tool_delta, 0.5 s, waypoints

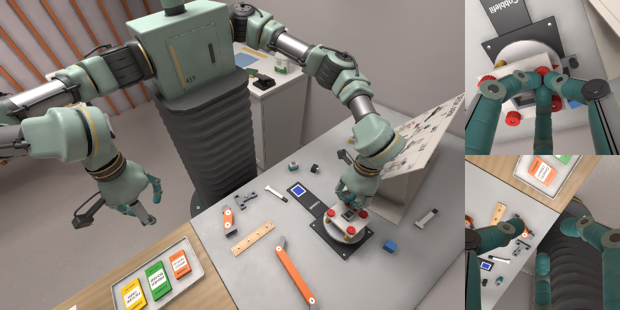R -260 411 241, 0 100 0, -56 0 83, 44, tips 0 -30 146, 26 15 146, -26 15 146. L 274 601 336, 0 100 0, 72 0 70, 4, tips 0 10 146, 8 -5 146, -9 -3 146. Base. Camera 725, -10 72 69, 99 14 0

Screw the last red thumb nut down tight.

R500499500500500500501t500499500i500500500m500500500 L501501507500501627506t500500500i503498502m498493502 B500500500
